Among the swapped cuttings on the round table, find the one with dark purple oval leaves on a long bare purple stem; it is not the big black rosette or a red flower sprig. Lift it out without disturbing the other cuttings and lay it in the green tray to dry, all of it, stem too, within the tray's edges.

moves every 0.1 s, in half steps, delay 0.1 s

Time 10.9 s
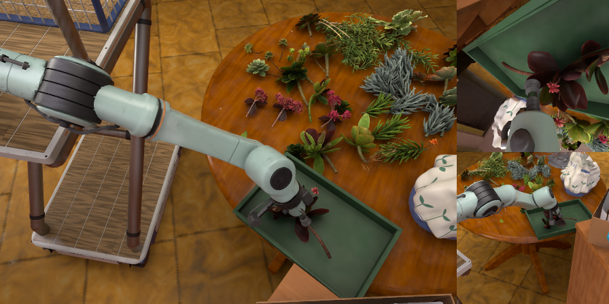C557 R546687322550584477453549574040e437602347

R482430497e486422478
R480416502e484412485
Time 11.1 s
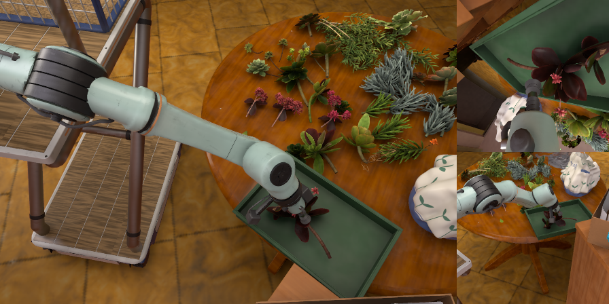C557 R544681322550584477453549574040e436595345

R481420506e484420490
R484432503e485438492
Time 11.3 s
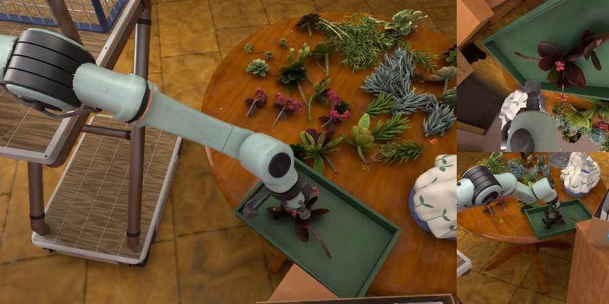C557 R542672322550583477453549573040e434585343

R490452504e488460495
R494470505
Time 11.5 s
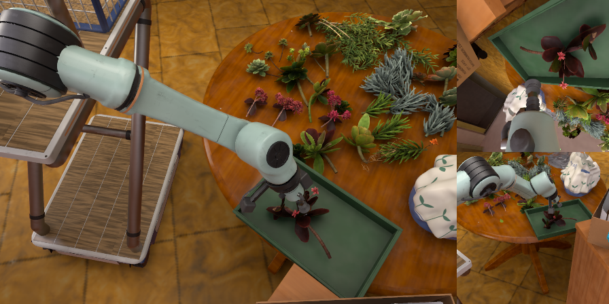C557 R541665322550584477453549574040e432578342

R495484504
R497494503
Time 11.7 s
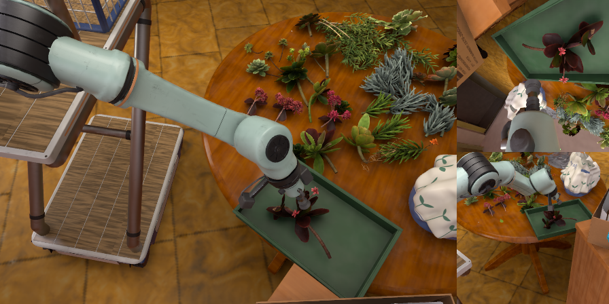C557 R540662322550584477453549574040e431575342

hold
hold
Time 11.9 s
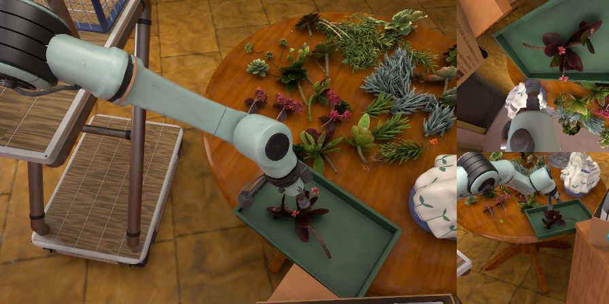C557 R540661322550584477453548574040e431575342

hold
hold
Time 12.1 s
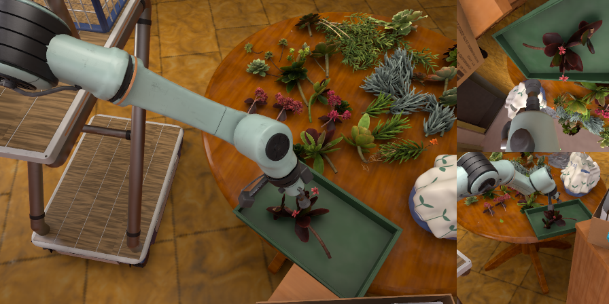C557 R540661322550584477453548574040e431575342

hold
hold
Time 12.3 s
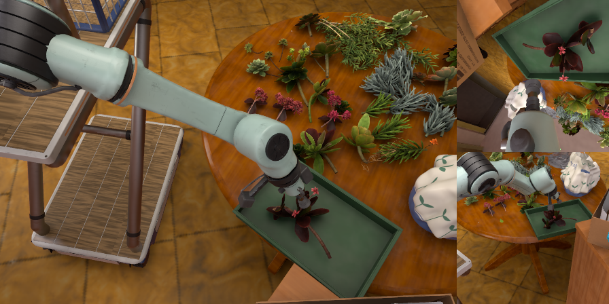C557 R540661322550584477453548574040e431575342

hold
hold
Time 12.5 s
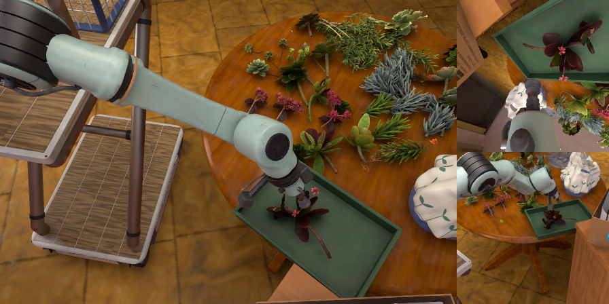C557 R540661322550584477453548574040e431575342

done
